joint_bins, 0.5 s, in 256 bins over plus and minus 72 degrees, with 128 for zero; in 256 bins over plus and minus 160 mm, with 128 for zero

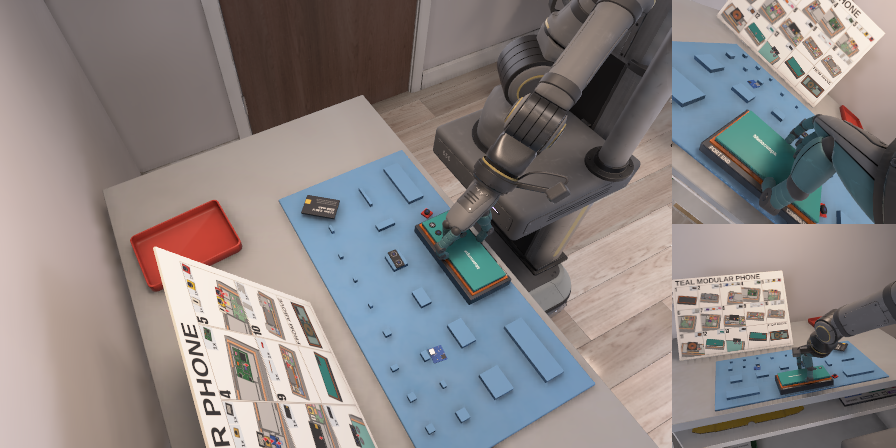R joints 28 -27 65 136 13 23 33, 349 222 853, 0 13 -99, 100 0 0, 36, tips 13 6 95, 13 72 97, 6 37 55. Torso joints 410. Base. Camera 684 509 1490, -23 -54 -81, -89 45 -4

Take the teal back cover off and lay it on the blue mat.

126 127 125 127 128 130 127 57 128 130 128 128 126 127 128 128 127 128 128 128 128
